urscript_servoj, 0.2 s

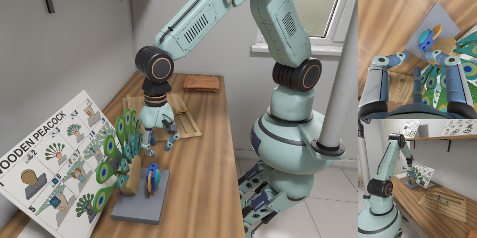R joints -34 29 94 -6 51 30, 427 297 178, 1 0 -100, 99 14 1, 38, tips 0 -27 147, 24 13 146, -24 13 147. Torso joints 283. Base. Camera 312 805 595, 9 -85 -52, -99 -11 2
servoj([-0.6017, 0.4982, 1.6397, -0.0963, 0.8950, 0.5214])
rq_move(186)
set_thumb([0.000, -0.027, 0.147])
set_index([0.024, 0.013, 0.146])
set_middle([-0.024, 0.013, 0.147])
set_torso([0.283])
set_base([0.000, 0.000, 0.0000])

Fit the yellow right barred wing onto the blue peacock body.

servoj([-0.5061, 0.4196, 1.8043, -0.0887, 0.8072, 0.2966])
rq_move(185)
set_index([0.024, 0.013, 0.147])
